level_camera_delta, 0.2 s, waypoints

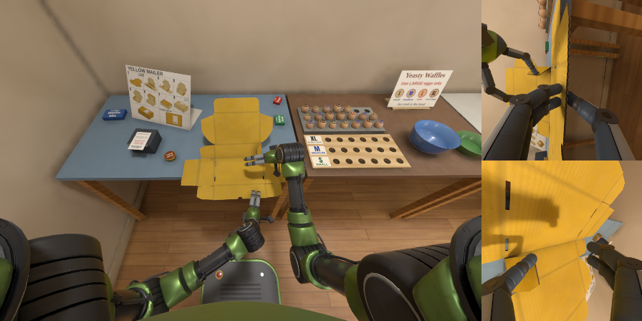R 59 670 466, -71 65 27, -67 -53 -51, 76, tips 0 -47 145, 12 46 147, -12 46 146. L 67 748 331, 16 21 96, -4 98 -21, 1, tips 0 11 145, 12 -8 146, -12 -7 146. Base. Camera 1574, 0 82 57, 100 0 0

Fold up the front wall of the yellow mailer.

R480510500482540533499i500500500m500501500 L500500490500500500505t500502499i500496499m500496499 B500500500
